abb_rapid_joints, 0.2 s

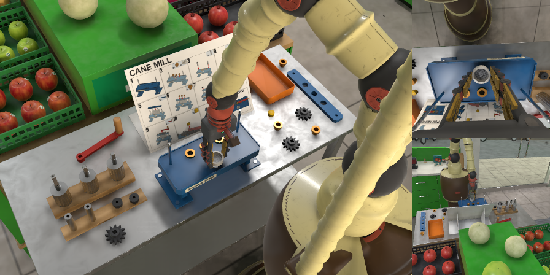R joints -16 11 42 110 0 16 18, 420 116 136, 0 0 -100, 4 100 0, 46. Torso joints 310. Base. Camera -171 591 1233, 48 -36 -80, -56 -83 3
MoveAbsJ [-16.4,11.3,42.1,110.5,0.2,15.9,18.3], vmax, fine, tool0;
g_MoveTo 46.0;
Set_torso [310.3];
Set_base [0.0,0.0,0.0];

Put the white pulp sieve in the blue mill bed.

MoveAbsJ [-16.4,11.8,42.5,110.2,0.2,15.4,18.2], vmax, fine, tool0;
g_MoveTo 36.9;
Set_base [0.0,0.1,0.0];
